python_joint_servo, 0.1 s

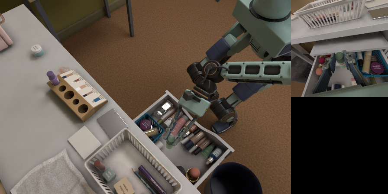R joints -79 91 -54 123 -4 -66 -111, 545 252 173, 73 41 -55, 49 -87 1, 27. Torso joints 300. Base. Camera 717 458 921, -17 -47 -86, -92 38 -3
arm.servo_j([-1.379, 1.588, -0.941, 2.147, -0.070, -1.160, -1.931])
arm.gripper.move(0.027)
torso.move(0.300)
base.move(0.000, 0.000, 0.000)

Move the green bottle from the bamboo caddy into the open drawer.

arm.servo_j([-1.376, 1.596, -0.936, 2.137, -0.062, -1.156, -1.932])
arm.gripper.move(0.021)
